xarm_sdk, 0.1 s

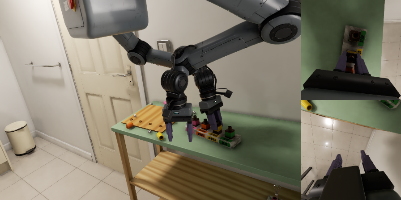R 150 -120 123, 0 0 -100, 71 -71 0, 60. L 377 -70 61, 4 -26 -97, -99 -17 0, 27. Base. Camera -231 -683 538, 42 83 -36, 86 -50 -14
right.set_servo_cartesian([150.3, -120.3, 122.9, -179.8, 0.0, 45.0])
right.set_gripper_position(543)
left.set_servo_cartesian([376.9, -69.9, 60.5, 180.0, -15.1, -80.1])
left.set_gripper_position(244)
base.move(0.0, 0.0, 0.0)

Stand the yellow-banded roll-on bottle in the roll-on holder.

right.set_servo_cartesian([150.3, -120.4, 122.9, -179.8, 0.0, 45.0])
left.set_servo_cartesian([376.9, -69.9, 53.5, 180.1, -15.2, -80.1])
left.set_gripper_position(0)
base.move(-0.1, 0.0, 0.0)
